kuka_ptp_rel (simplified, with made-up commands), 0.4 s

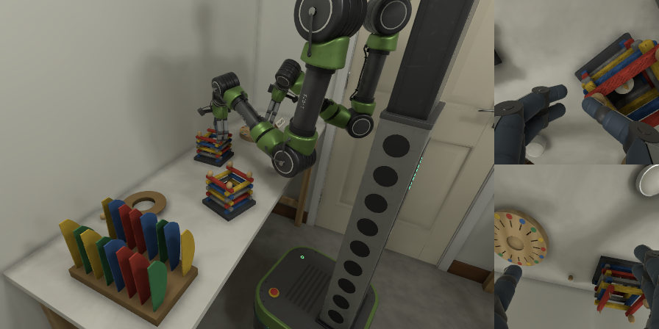R joints -39 -6 133 -55 -110 -101, 410 -95 972, 30 0 -95, -45 88 -14, 125, tips 0 -72 145, 12 71 146, -12 70 146. L joints -8 0 121 14 -83 161, 489 134 920, 1 -1 -100, 86 -51 1, 17, tips 0 15 144, 12 -19 147, -12 -19 146. Torso joints 634. Base. Camera -204 877 1381, 52 -70 -50, -78 -62 5

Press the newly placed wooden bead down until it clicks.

R: PTP_REL {A1 -0.09, A2 -0.01, A3 -0.01, A4 -0.05, A5 -0.03, A6 0.05}
L: PTP_REL {A1 -1.21, A2 3.28, A3 -2.39, A4 -0.76, A5 -0.60, A6 1.22}
L: GRIP(29.5)
L: SET_thumb({thumb_x 0.0, thumb_y 3.8, thumb_z 0.4})
